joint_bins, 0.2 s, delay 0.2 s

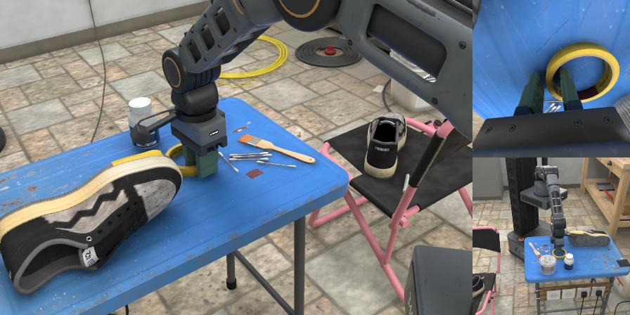R joints 41 67 64 0 50 -91, 501 -380 18, 0 0 -100, 77 -64 0, 27. Torso joints 302. Camera 270 312 528, 19 -80 -57, -98 -21 -4

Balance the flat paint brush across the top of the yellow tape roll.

136 117 143 128 124 160 73 128
